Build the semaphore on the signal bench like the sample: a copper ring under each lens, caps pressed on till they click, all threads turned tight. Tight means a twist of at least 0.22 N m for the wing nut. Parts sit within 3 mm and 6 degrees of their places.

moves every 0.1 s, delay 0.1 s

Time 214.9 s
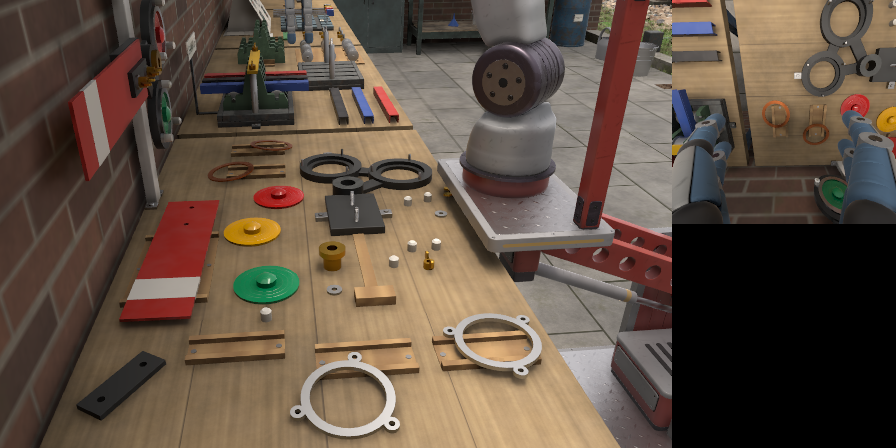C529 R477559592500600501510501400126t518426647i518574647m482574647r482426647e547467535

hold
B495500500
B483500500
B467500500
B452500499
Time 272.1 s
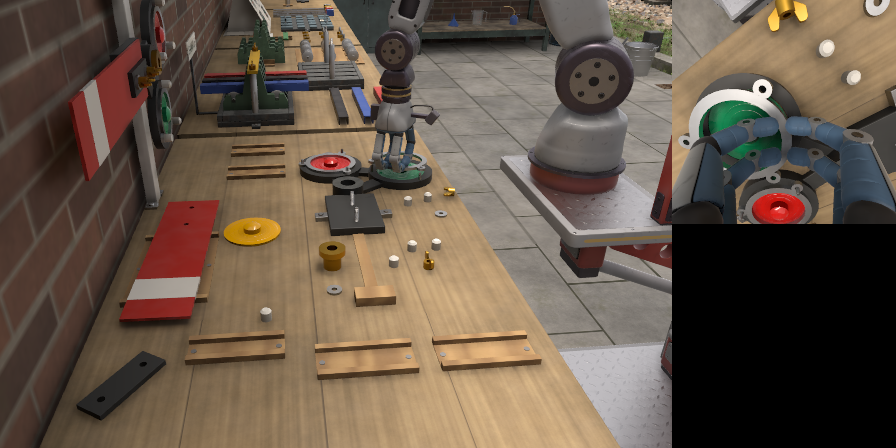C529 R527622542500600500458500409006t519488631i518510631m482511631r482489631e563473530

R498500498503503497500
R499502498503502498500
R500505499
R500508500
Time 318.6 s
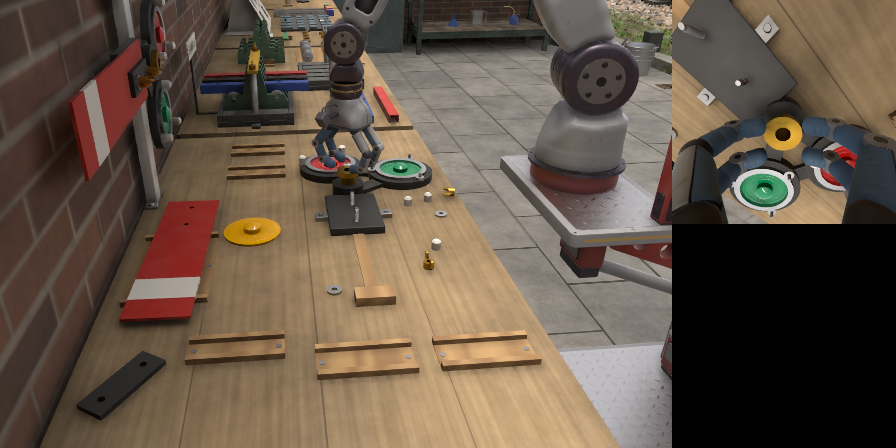C529 R502615528500600500418500557033t518476631i518525631m482525630r482475631e556476521

R500500500i500495500m500495500r500505500
R500502499t500502500i500495500m500495500r500505500
Rt500503500i500495500m500495500r500505500
R500502500t500503500i500495500m500495500r500505500
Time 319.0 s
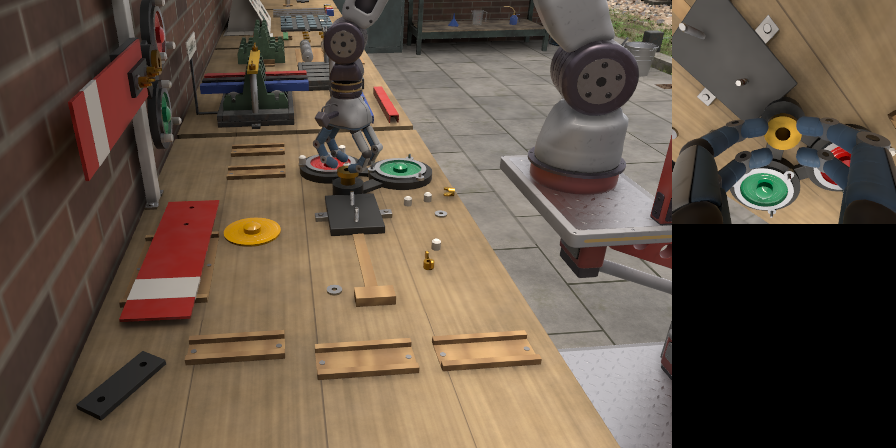C529 R502616528500600500418500557024t518478631i518519631m482519630r482481631e555476521

Rt500504500i500495500m500495500r500505500
R500502500t500504500i500495500m500495500r500505500
R500502500t500504500i500495500m500495500r500505500
R500505500t500504500i500495500m500495500r500505500
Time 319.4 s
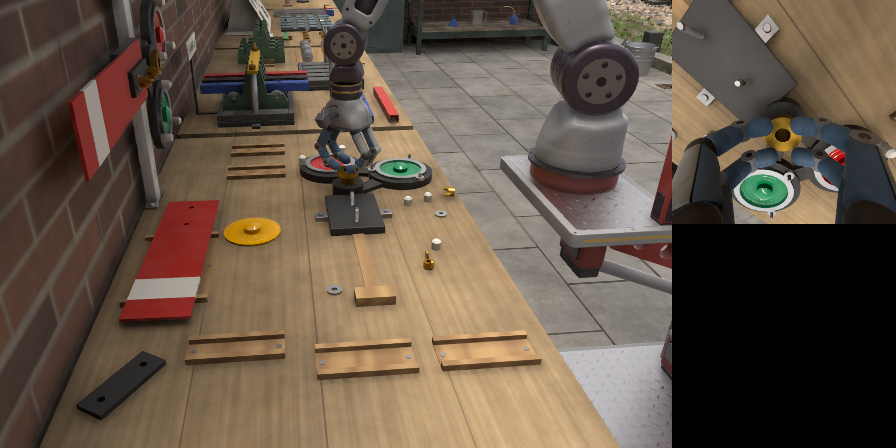C529 R502617528500600500418500557014t518483631i518513631m482513630r482487631e555476521

R500508500t500504500i500495500m500495500r500505500
R500511500t500504500i500495500m500495500r500505500
R500514500t500499500i500495500m500495500r500505500
R500516500i500496501m500496501r500504501
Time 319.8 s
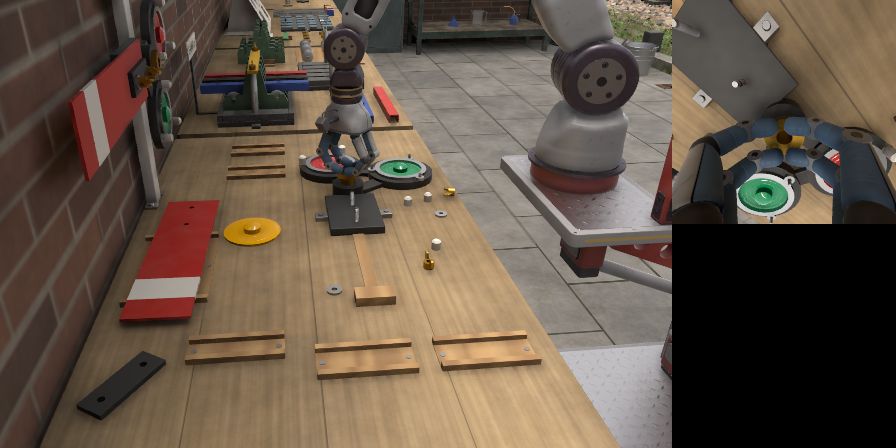C529 R502619528500600500418500557004t518487630i518507630m482507630r482493630e553478521

R500517500t500502500i500497499m500498499r500502499
R501517500t500512494i500486490m500486490r500515490
R501517500t500519488i500477480m500476479r500525479
R500515500t500520487i500475477m500471476r500529476
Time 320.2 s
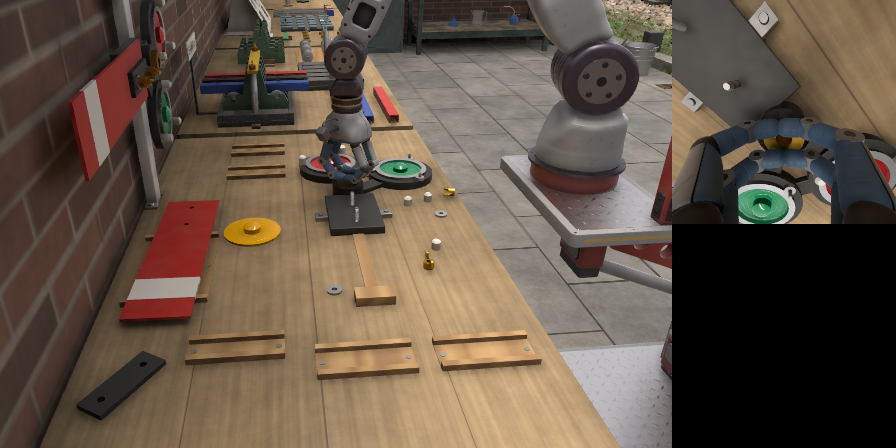C529 R502623528500600500418500557000t518491627i518502626m482505627r482494627e550480522

R500515500i500475479m500472478r500528478
Rt501496504i500503504m500503504r500497504
Rt501500504i500502504m500499504r500501504
hold
R500512500t500496505i500512504m500509504r500492504
R500504500t500493505i500514504m500510504r500489504
R500496499500500500500t500491506i500513504r500488504
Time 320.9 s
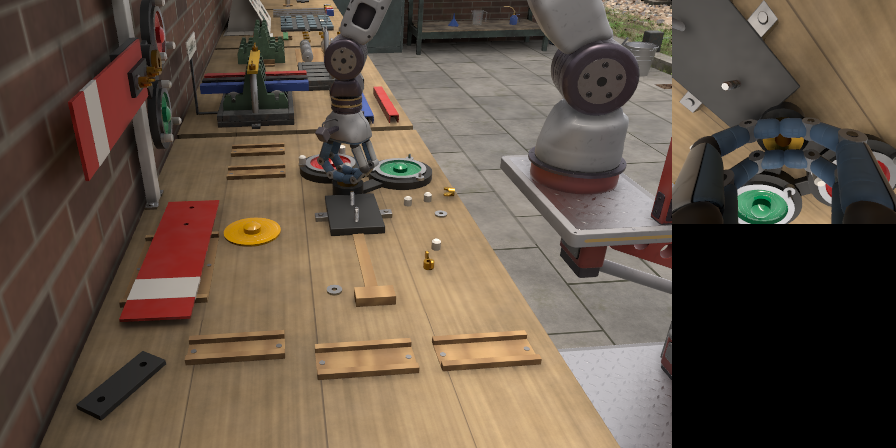C529 R502623528500600500418500557002t518489628i518507628m482509628r482491628e550479522

R501489497500499500500t500491505i500511504m500508503r500490504
R500483490500498500500t500494503i500505501r500496501
R498479478500495500500t500497499i500504500m500505500r500497500
R496480466500492500500t500496498i500506500m500507500r500495499
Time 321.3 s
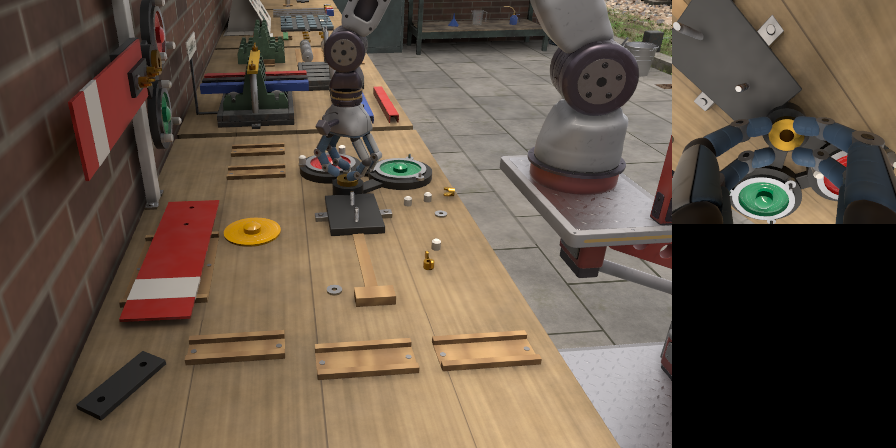C529 R502617524500600500416500554021t518480633i518518631m482517631r482482631e555476519

R496486456500489500500
R496492450500488500500
R496496447500487500500
R496498446500487500500
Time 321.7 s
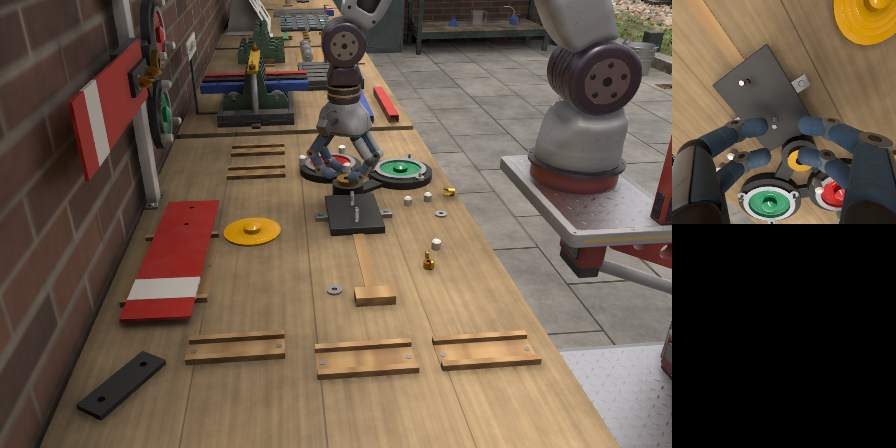C529 R500612504500600501408500540030t518477631i518523631m482522631r482477630e557475509

R495500445499487500500
R495501445499487500500
R495501446499486500500
R496500446500486500500
